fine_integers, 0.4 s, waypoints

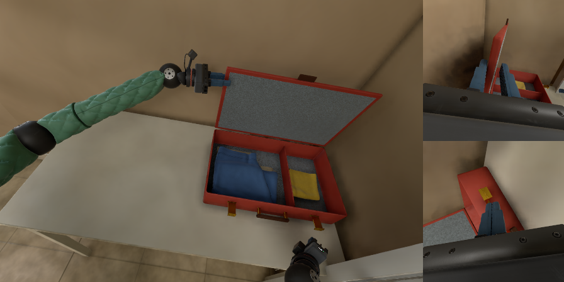R 642 -680 101, 75 -42 -51, -44 25 -86, 0. L 997 -216 403, 34 -94 1, -93 -34 -13, 24. Base. Camera 357 -304 799, 64 10 -76, 30 -95 12
64175,-67991,10129,-11946,20412,-11640,0,99669,-21644,40349,14057,-11243,15578,2355,0,0,0

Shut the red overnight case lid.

64166,-67973,10144,-11947,20412,-11641,474,94769,-22548,39435,12696,-12962,16300,2353,2,-1,-3
